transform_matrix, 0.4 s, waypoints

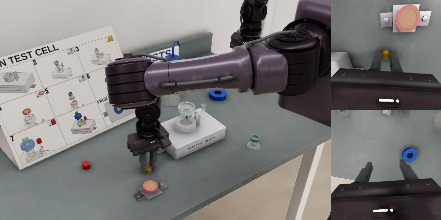R 392 -244 175, 0 0 -100, 100 5 0, 67. L 433 213 19, -1 1 -100, 39 92 0, 20. Base. Camera -165 915 844, 51 -66 -56, -78 -63 3
right matrix: -0.046 0.999 0.003 0.392 0.999 0.046 0.004 -0.244 0.004 0.003 -1.000 0.175; gripper: 0.067
left matrix: -0.920 0.393 -0.007 0.433 0.393 0.920 0.005 0.213 0.009 0.002 -1.000 0.019; gripper: 0.020
base: 0.000 0.000 0.000

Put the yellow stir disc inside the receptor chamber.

right matrix: -0.046 0.999 0.003 0.392 0.999 0.046 0.005 -0.244 0.005 0.003 -1.000 0.175
left matrix: -0.910 0.415 -0.007 0.435 0.415 0.910 0.005 0.187 0.008 0.001 -1.000 0.083; gripper: 0.018
